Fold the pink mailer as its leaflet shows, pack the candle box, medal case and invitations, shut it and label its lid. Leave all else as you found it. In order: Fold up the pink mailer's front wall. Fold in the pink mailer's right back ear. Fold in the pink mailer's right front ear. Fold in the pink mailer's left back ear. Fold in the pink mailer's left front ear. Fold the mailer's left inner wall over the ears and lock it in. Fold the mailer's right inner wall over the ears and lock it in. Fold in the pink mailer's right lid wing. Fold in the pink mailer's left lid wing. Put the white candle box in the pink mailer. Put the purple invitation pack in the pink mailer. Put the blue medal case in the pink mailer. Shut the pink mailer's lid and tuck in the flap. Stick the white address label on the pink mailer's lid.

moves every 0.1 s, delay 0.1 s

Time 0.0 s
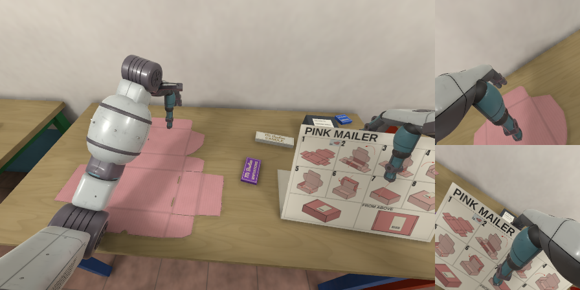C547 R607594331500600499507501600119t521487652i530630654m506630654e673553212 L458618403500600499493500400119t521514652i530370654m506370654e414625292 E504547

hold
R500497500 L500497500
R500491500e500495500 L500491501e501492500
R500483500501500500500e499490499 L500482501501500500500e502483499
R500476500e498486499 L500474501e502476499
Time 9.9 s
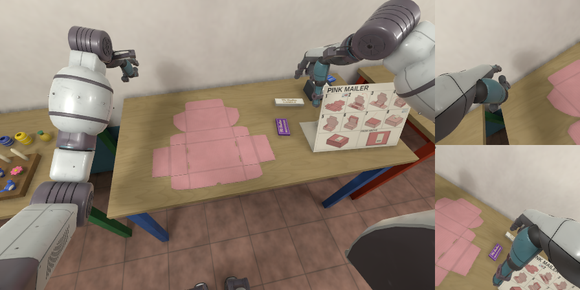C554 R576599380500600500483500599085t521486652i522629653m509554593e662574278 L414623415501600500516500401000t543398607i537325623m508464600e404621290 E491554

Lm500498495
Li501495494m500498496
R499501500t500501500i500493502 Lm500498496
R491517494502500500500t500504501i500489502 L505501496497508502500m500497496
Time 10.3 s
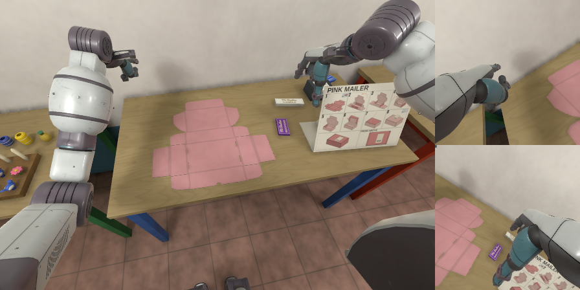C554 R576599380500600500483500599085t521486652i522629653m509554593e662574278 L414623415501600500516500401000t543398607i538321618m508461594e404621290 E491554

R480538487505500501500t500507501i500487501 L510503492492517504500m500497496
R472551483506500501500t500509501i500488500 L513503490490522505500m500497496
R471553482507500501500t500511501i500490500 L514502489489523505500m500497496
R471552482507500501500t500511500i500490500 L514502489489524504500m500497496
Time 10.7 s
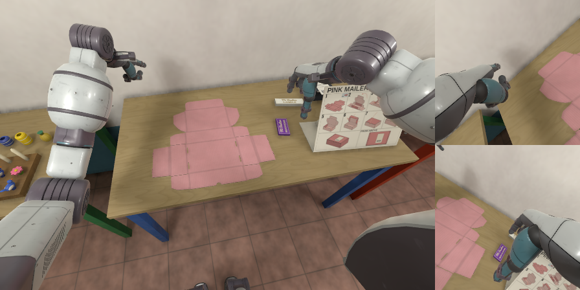C554 R569612376499600505483495598070t522494653i522614654m509554593e662579274 L417624412495600492497491400000t543398607i538320617m508458589e402618292 E491554

R472553482507500501500t500511500i500489494 L515503489489524504500m500497496
R472552483507500501500t500511500i501489489 L515503489489524504500m500497496
R472552482507500501500t500509497i501495492 L515503488489523505500m500497497
R470551480506500501500t501510491i501498493 L515503488490523505500m500496497
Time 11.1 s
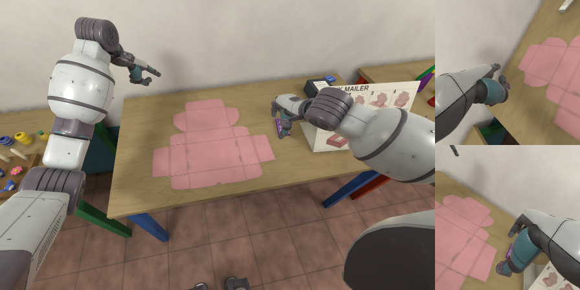C554 R557634369497599515484485597049t522507653i522599648m509554593e657595268 L423625407483597480464475410000t543398607i538320617m508454583e400612296 E491554

R469548479505500501500t502509490i500499499 L515504488489523505500
R466542476504500501500t500509501i501491496m500500498 L515503488489524504500
R464536472503499500500t499498502i500500499m499500500e474537482 L515503488489523504500
R461530469t500500494e473535484 L515503488489523505500e499484512
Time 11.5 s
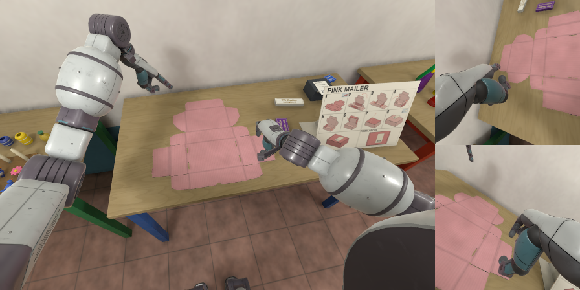C554 R543654360496597522484477596034t523520646i523595643m509554593e647613259 L429626401468591475439460432000t543398607i538320617m508450580e401607301 E491554

R461527468t500506494i500498500m500500499e471534484 L515504487489523505500e492477512
R460526468t499499497i500501499m501500500e469533483 L514503487489523505500e488472512
R461526469t500499497i500502500e469531482 L515504488489523505500e490471513
R469531475m500500501e473525482 L517512494489523505500e499471517
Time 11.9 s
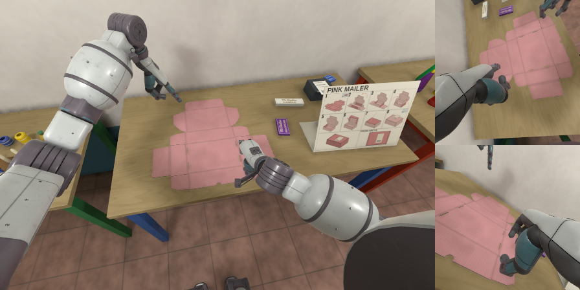C554 R527666347496597524484476596031t523522643i523593641m508554592e635628252 L435627396452584476424446463000t543398607i538320617m508450580e398599305 E491554

R479535485i500501500e480518484 L520522502489522505500e510472521
R490526494e490509490 L521533514490518505500e524475526
Re497503497 L521541525491514505500e540485527
R500501501 L520545530493512505500e553493527
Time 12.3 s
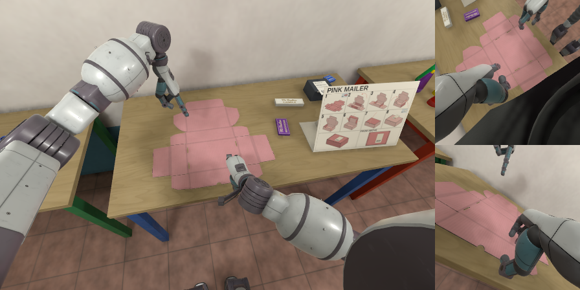C554 R517678340497597524484476596035t523520640i523596641m508554593e626636246 L442636397438576481423437497000t543398607i538320617m508450580e402588315 E491554

L520545529494511505500
R500499500 L515545522497508504500
L509544512499505502500
L503532504500503501500
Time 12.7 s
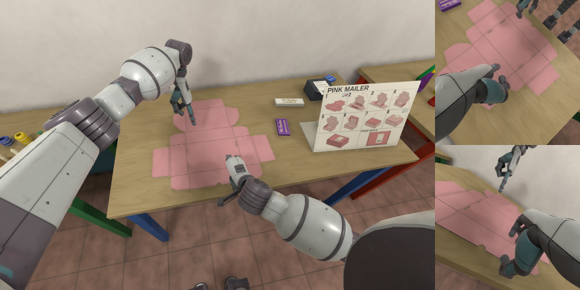C554 R517678339496597524484476596035t523520640i523596641m508554593e626636245 L449654408431570483428432515000t543398607i538320617m508450580e426585324 E491554

L501514501
hold
hold
hold
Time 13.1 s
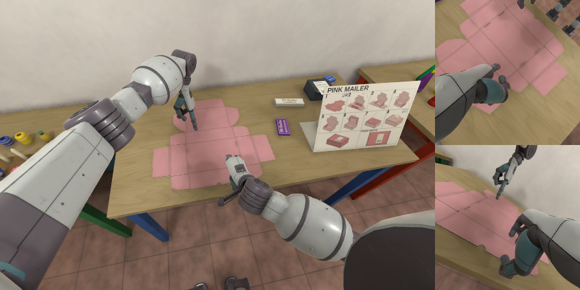C554 R517678340496597524483476596035t523520640i523596641m508554593e626636246 L450663409429569484429431517000t543398607i538320617m508450580e433586325 E491554

hold
R500509501 L500511500
R500518502 L500523499
R500521502 L500527499
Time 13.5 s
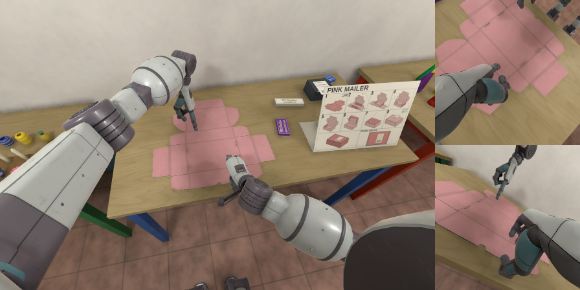C554 R517679340496597524483476596035t523520640i523596641m508554593e626636245 L450664409430569485429431516000t543398607i538320617m508450580e433587325 E491554

R500516501 L501520500
R501509500 L501511501
L500509499i498497496
Rt501496502 Li498495493
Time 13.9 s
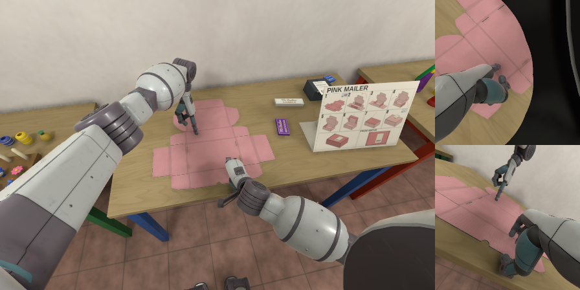C554 R517685341496597523483476596032t523523638i523596641m508554593e625637245 L450672410431570485428433516000t543398607i539321617m508450580e438589325 E491554

Li498495493
R500506503t501494503 L502506501i497495493
R500503508t501493503e499501504 L502508501i497496493
R499501514t501493504e498501509 L502510501i496496493
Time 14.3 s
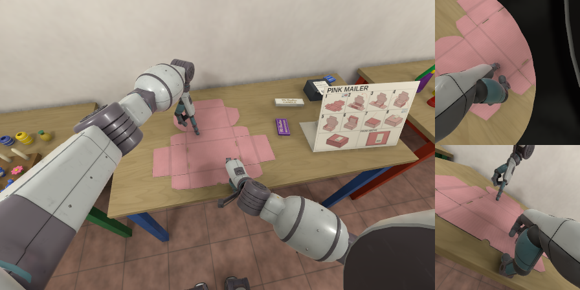C554 R517685341496597523483477596032t522523638i523596641m508554593e625637245 L450673409433572484426435517000t543398607i539318613m508450580e437589325 E491554

R499501517t500495504e496501509 L502510501i496496493
R499503516e496502506
Re497502502 Li495495493
R500506508t501502501 L502508501
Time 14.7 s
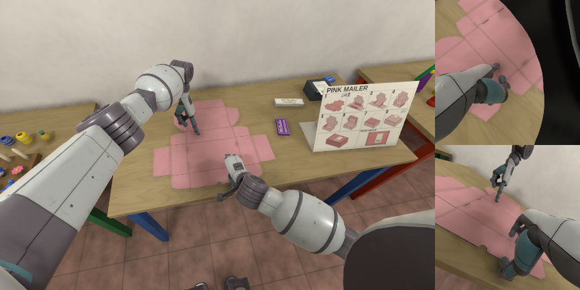C554 R516683345496597522483478596040t522515641i523596641m508554593e624638250 L450674410434573484425436517000t543398607i539317613m508450580e438589326 E491554

Rt502503500
Li496503505
R501506507503500501500t503504499 Li495510514
R501503505506501501500t503505499 Li496511514
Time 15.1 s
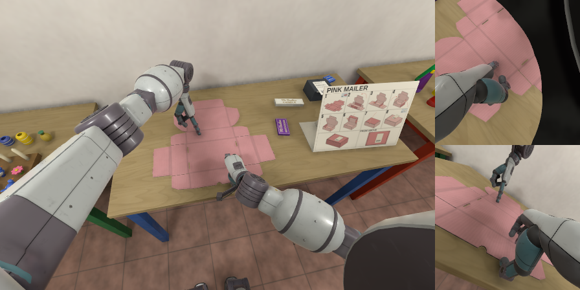C554 R516683345497598521483478596039t522516641i523596641m508554593e623638250 L450674409434574484425436517000t543398607i538314608m508450580e437589325 E491554

R501498503509501502500 Li496511514
R500493500512500503500t501505498 Li496512514
R500488499514499503500t501505498 Li496512514
R500483499514500502500e504498480 Li495512513
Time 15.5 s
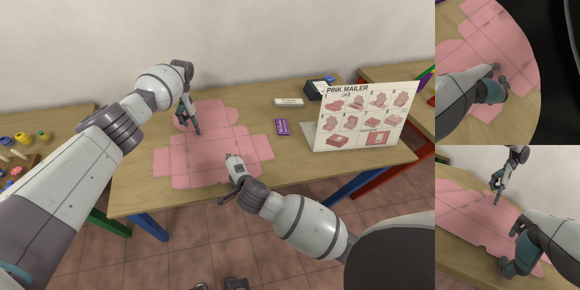C554 R516682344495595530484470594037t524518641i523596641m508554593e624637244 L451673409435574484424437517000t543398607i538319615m508450580e437589325 E491554

R500479500514500502500t500504498e503499482
R499474502513500502500e502499486 Li495511512
R498473503510500502500t499500499e501499491 Li495511512
R499481504506500501500t499498501e500499497 Li495511511
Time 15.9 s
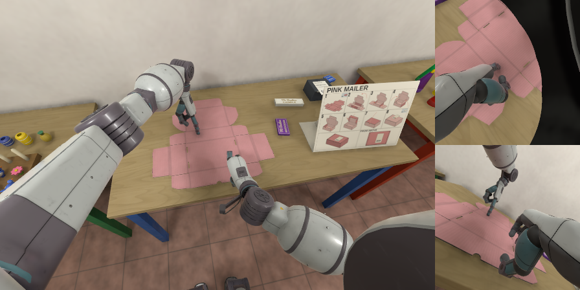C554 R517673344492588548485452586032t524522639i523596641m508554593e626637237 L451673410435575484424438517000t543398607i538322618m508450580e437589325 E491554

R499494502e500500499 Li495509510
Rt500498501e500501499 Li495507508
Li496507507
Li496504504
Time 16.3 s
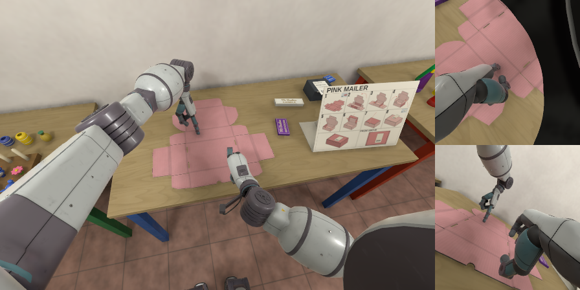C554 R516668345491585552486447584034t523520640i523596641m508554593e626637237 L451673410435575484424438517000t543398607i537321618m508450580e437589325 E491554

Li497503503
Li497505506
R500501502 Li497507508
Li497509510
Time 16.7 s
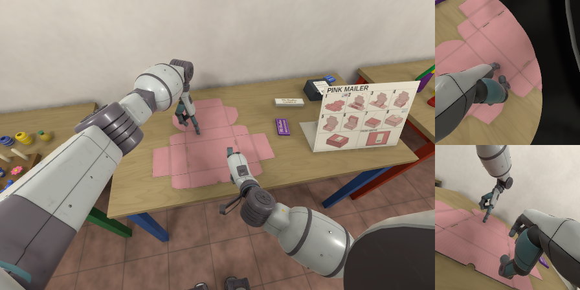C554 R516667345491585552486447584035t523520640i523596641m508554593e626637236 L451673410435574484424437517000t543398607i538320616m508450580e437589325 E491554

R500501502 Li496510511
Li496512513
Li496512513
Li496512513
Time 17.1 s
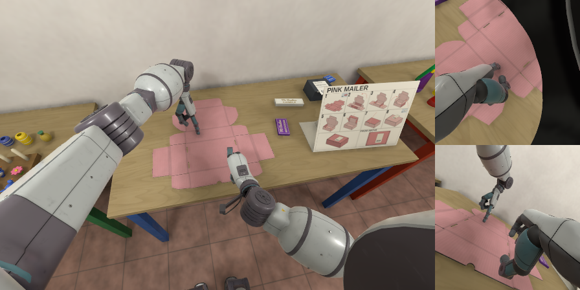C554 R516668345491585552486447584035t523520640i523596641m508554593e626637237 L451673410435575484424438517000t543398607i538321618m508450580e437589325 E491554

R500505501496500499500
R501513499488500498500 Li496510511
R502519497482499497500 Li496508509
R502522496480499497500e504495527 Li496506506
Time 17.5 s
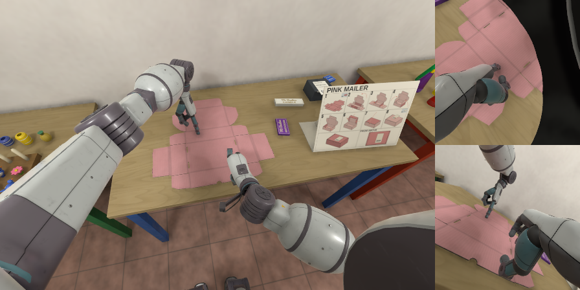C554 R517671344493590543485456589035t523520640i523596641m508554593e626637239 L451673410435575484424438517000t543398607i538322619m508450580e437589325 E491554

R501523498483499497500e501497523 Li496502502
R500525502490499498500e497500512 Li496501500
R500523503495500499500e496502503 Li496502502
R500520502 Li495505505
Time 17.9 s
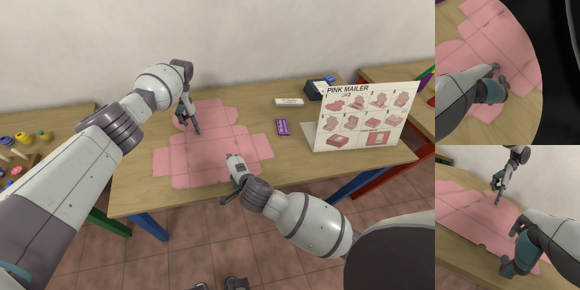C554 R517682343496597524482475595035t523520640i523596641m508554593e627636247 L451673410435574484424437517000t543398607i538319615m508450580e437589325 E491554

R500514501 Li495510511
Li495512513
Li496510511
Li497508510
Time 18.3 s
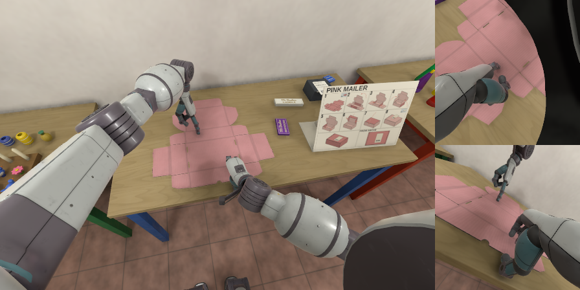C554 R517685343496597523482477596032t523522638i523596641m508554593e625637248 L451673410435574484424437517000t543398607i537321617m508450580e438589326 E491554

Rt501496502 Li498507509
R500505506 L495510500i498507509
R498503512t501495503 L495510501501499509500i499510511
R498502516t500496503 L495509502i499507508
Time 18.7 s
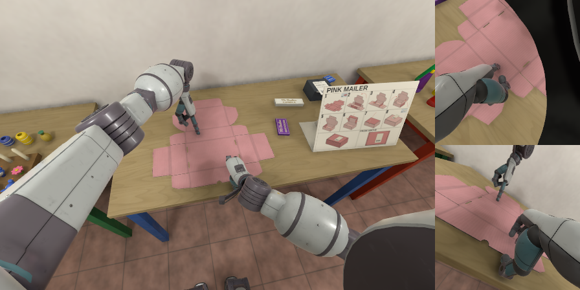C554 R517684344496597522482477596034t523521638i523596641m508554593e625636248 L451673410435575484424437516000t543398607i538320617m508450580e438589326 E491554

R498502516t500497503 L495509501501499509500i498504505
R499503513 Li496502502
Rt500501501 Li494500500
Rt501503500 Li493499498
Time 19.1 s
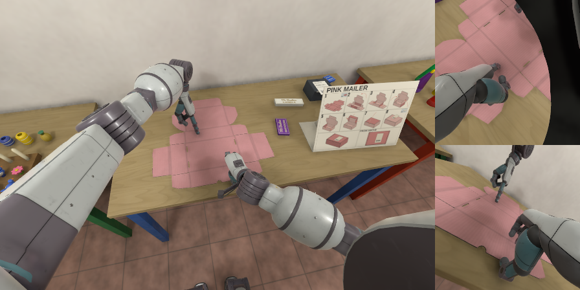C554 R516683348496598522482478596040t522515641i523596641m508554593e624637251 L450673410435574483424437515000t543398607i539320616m508450580e438589326 E491554

Li493501500
Rt503505499 Li492502502
R500504505504500501500t503505499 Li493507508
R500500503507500502500t503505499 Li495511513
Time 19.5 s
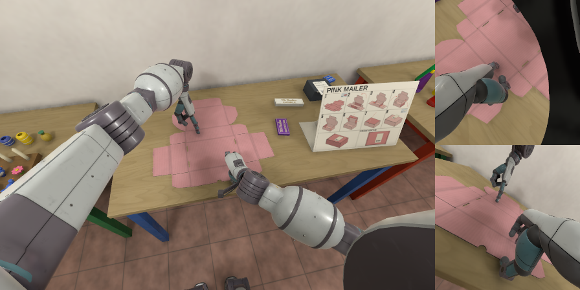C554 R516683348496597522482478596037t522517641i523596641m508554593e624637252 L450673410435574483424437515000t543398607i536318613m508450580e438589326 E491554

R500495501510499502500 Li498512513
R500490500512499502500t503505498e505499482 Li500512513
R500485499514500503500e505499480 Li501511512
R499482500515500503500t502505498 Li502510511
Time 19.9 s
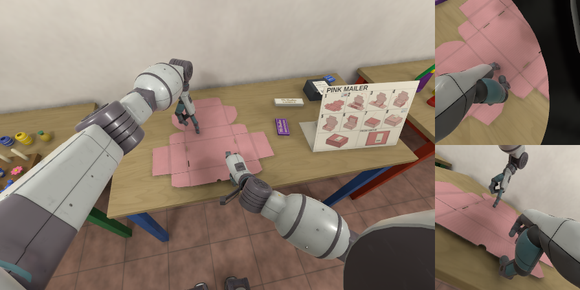C554 R516680347493594535481465592036t523519641i523596641m508554593e625637246 L451673410436575483423437515000t543398607i537322618m508450580e438589325 E491554

R499477501513500503500 Li502508510
R498472504511500503500 Li502509510
R498476505508501502500t502504498
R499487505 Li501503504
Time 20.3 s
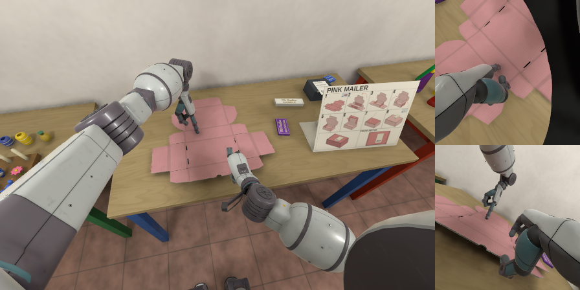C554 R516669347490586550483449584035t523520640i523596641m508554593e627636239 L451673410436574483424437514000t543398607i539322619m508450580e437589325 E491554

Rt501503499 Li500501501
R499500503501500500500 Li499498496
Li498495493
Rt496503500m500497504 Li497495493
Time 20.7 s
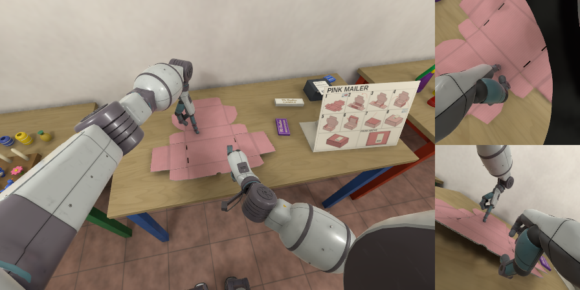C554 R517668347490585551483448584034t523521639i523596641m508554593e627636238 L450673410435574483424437514000t543398607i539321618m508450580e437589325 E491554

Rm499503510 Li497495493
Rm499504510 Li497495493
Rm499504510 Li498496493
Rm500505510 Li499496493
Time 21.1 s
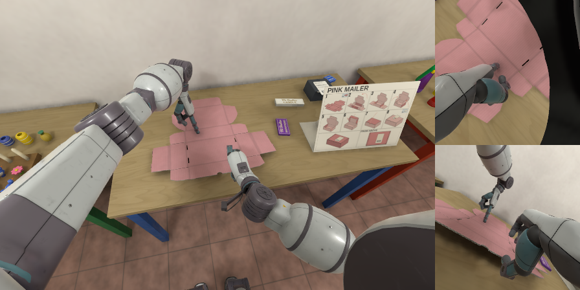C554 R517668348490585551483448584035t520521639i523596641m508557603e627636238 L449673410435574483424436515000t543398607i537317612m508450580e438589325 E491554

Rt500503500m500506510 Li500500499
Rm500507510 Li500508511
Rm499508509 Li500511514
Rm500508509 Li500511514
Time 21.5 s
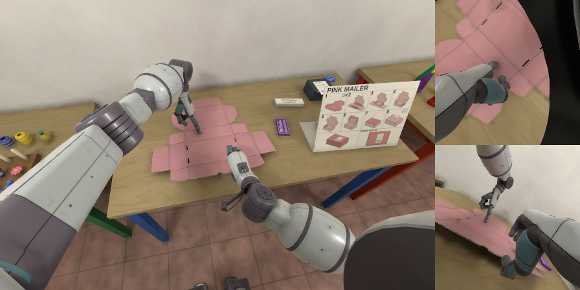C554 R516668347490585551484448584039t520521640i526597642m507563616e626637238 L450673410435574483424436515000t543398607i539316610m508450580e437589325 E491554

Rm500509509 Li499512514
Rm500510508
Rm500510508 Li497511513
Rm500509507
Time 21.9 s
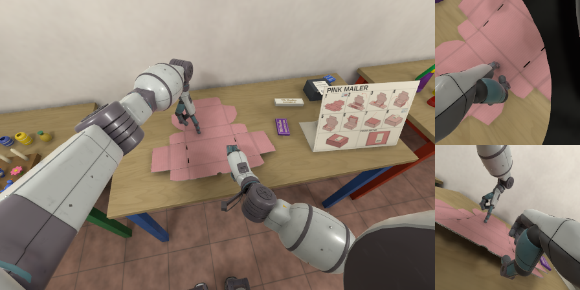C554 R516668347490585551484448584044t520521640i524597641m507574626e626637238 L451673410435574483424437514000t543398607i539318613m508450580e438589325 E491554

R499490506502500500500m500506506 Li496510512
R497474512504500501500m500505505e501498512 Li495511512
R496461518505500501500m500504505 L495509498500501509500i495511513
R496456522505500501500m500504505 Li496512513
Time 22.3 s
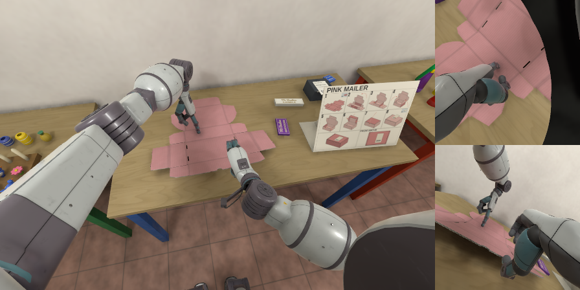C554 R516661351489583554484445582047t519521640i524597641m506581634e626637240 L451673410435574483424437514000t543398607i537320615m508450580e438589326 E491554

R495457526504500501500m500504505e496500527 Li498511512
R494459530504500501500m500504505e494500532 Li500513513
R494461535504500500500m500504505e492500535 Li501513513
R493464538504500500500m500504504e489500536 Li503512513
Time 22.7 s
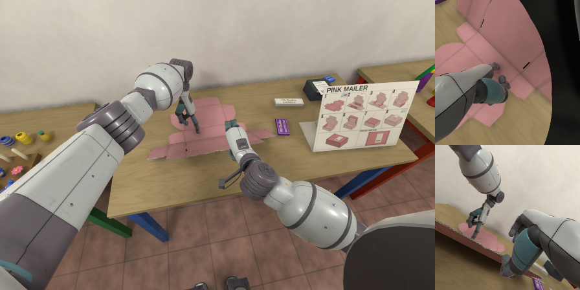C554 R513643361488580559485440579048t520522639i524597641m506584640e625636251 L451673411436575483424437514000t543398607i536321617m508450580e438588326 E491554

R493467542m500504504e488499539 Li504511512
R492471544502500501500m500504504e486498540 Li504511511
R492477545m500504504e485497540 Li503512513
R492484546500500500500m501504504e485496539
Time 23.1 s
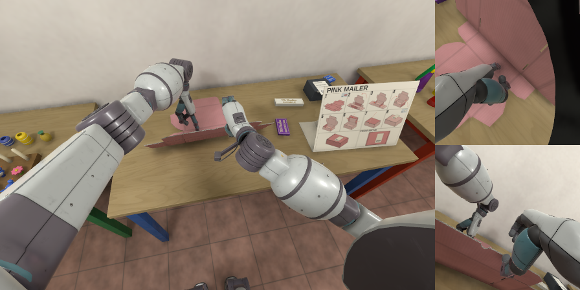C554 R510630377488578561485438577050t520523639i524597641m505589646e619636267 L451673410436575482423437513000t543398607i539322618m508450580e438588325 E491554

R491491547495500499500m501504504e483492543 Li501512513
R491498548487500498500m501505504e480486551 Li500508509
R491505546481500496500m500505503e478481555 Li499505506
R493510541477500495500m500505503 Li498502502
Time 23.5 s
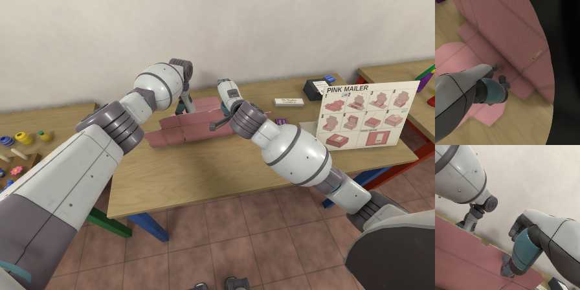C554 R507627396490586551484448584052t520523639i524597641m506594651e612632286 L451673410436574482424437513000t543398607i539321618m508450580e438589325 E491554

R493512536475500496500m500504503 Li497499498
R494514532475500496500 Li496497496
R495511524481500497500 Li496500499
R498505512491500498500 Li497503504
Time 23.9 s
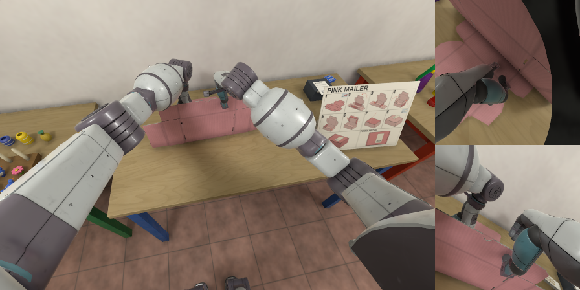C554 R504633409496598518481482596054t520523639i524596641m505599654e601624307 L450673410435574483424436514000t543398607i537317613m508450580e438588325 E491554

Li497505506
R501501500500500500500 Li498510513
Li499512514
Li501512514
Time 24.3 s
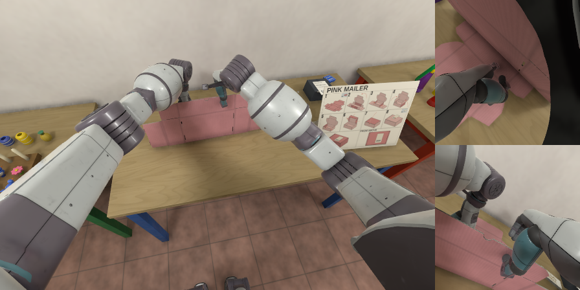C554 R504634410497599513481486597054t520523639i524596641m505599654e597622311 L450673410435574483424437515000t543398607i536319616m508450580e438588326 E491554

R500501503 Li502511512
Li502510511
R500501503 Li502509509
Li501507508
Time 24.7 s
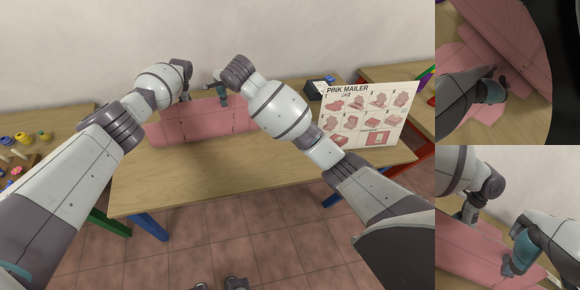C554 R504634410497599514481486597054t520523639i524596641m505599654e598622311 L451673410436575483423437514000t543398607i538321618m508450580e438588325 E491554

R499501502 Li501506507
Li500507507
Li499505506
Rt494502501i505493503m501491500 Li498505505
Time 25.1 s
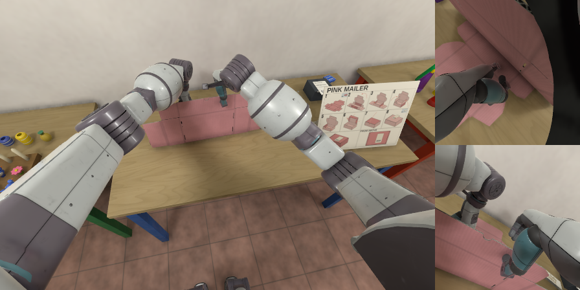C554 R504634410497599514481486597054t519523639i524596641m505599654e597622311 L450673410435574482424437514000t543398607i539320617m508450580e438588325 E491554

Rt484506501m500492503 Li497507508
Rt486507501i505493503m500484495 Li497507508
Rt495521499i504492502m500484495 Li496511512
Rt499517501i503492502m501484494 L497510498i497512513
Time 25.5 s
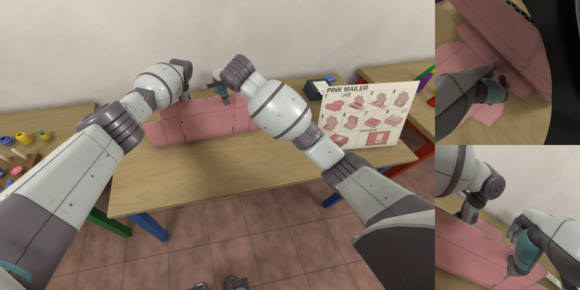C554 R504634410497599514481486597038t505528641i530589645m505585653e597622311 L450673410435574483424437514000t543398607i537320616m508450580e438588325 E491554

Rt502516501i501492502m501485493
Rt502505506i500492501m501485492 Li498513513
Rt505504506i499492501m501486491 Li499513513
Rt505504506i499491500m501488493
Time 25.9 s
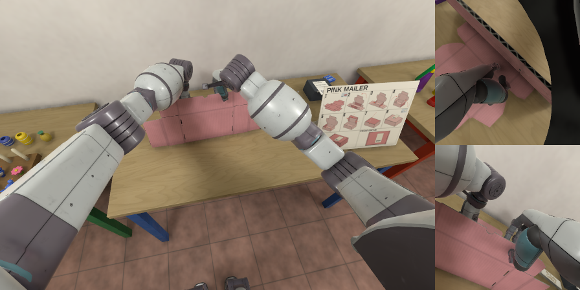C554 R504634410497599514481486597008t507544646i531578647m506566644e597622311 L451673410436575483423437515000t543398607i537322618m508450580e438588325 E491554

Rt504504505i499490499m501487491 Li500512512
Rt503504504i499489497m500488490
Rt504509501i499488496m500489491
Rt505515498i499488495 Li500511512
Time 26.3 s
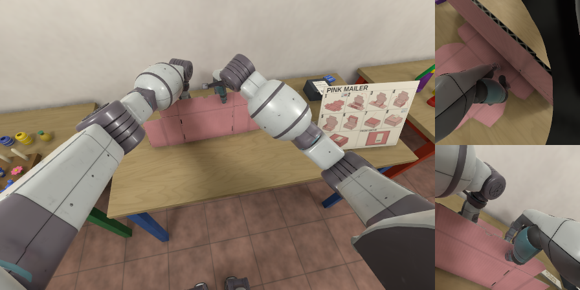C554 R504634410497599513481486597005t509538653i530565645m506561641e597622311 L451673410436575483423438514000t543398607i538322619m508450580e438588325 E491554

Rt521516499i500495501m499504505
Rt524530491i500495501m497511507 Li499511512
Rt523530490i500493499m496514508 Li498510510
Rt518526489i499492499m495515507 Li498508508
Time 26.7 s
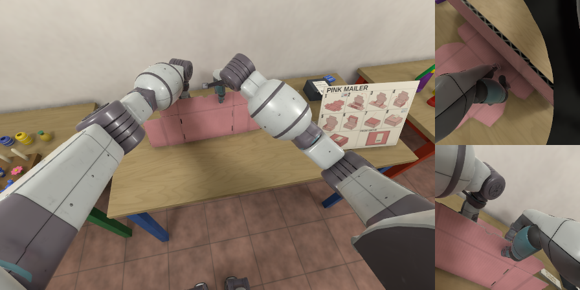C554 R504633410497599513481486597002t524545654i530565649m505569647e597622311 L451673410436575483423437514000t543398607i538322619m508450580e438588325 E491554

Rt516522490i499492499m499509505 Li498506506
Rt514520491i499492499m502500501 Li497507507
Rt511518492i499492499m503494498 Li497509509
Li497511511
